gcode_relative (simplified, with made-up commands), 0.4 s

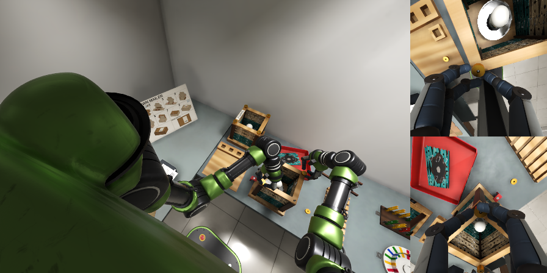R 668 -111 223, 1 -1 -100, -54 -84 0, 14, tips 0 -17 143, 12 6 141, -12 23 147. L 481 22 223, -1 2 -100, -27 -96 -1, 12, tips 0 18 144, 12 -22 147, -12 -1 140. Base. Camera 90 47 993, 43 38 -82, 66 -76 0

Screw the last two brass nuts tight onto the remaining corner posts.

T1 G91 G1 X13.8 Y-40.0 Z0.8 A0.5 B-0.6 C-3.6 S40.7
T1 M100 (thumb) 0.0 -10.6 1.9
T1 M100 (index) 0.0 19.3 4.4
T1 M100 (middle) 0.0 5.4 -1.0
T2 G91 G1 X-26.8 Y29.9 Z3.0 A-1.5 B0.3 C4.3 S39.6
T2 M100 (thumb) 0.0 10.0 1.5
T2 M100 (index) 0.0 -4.7 -0.1
T2 M100 (middle) 0.0 -23.6 5.8
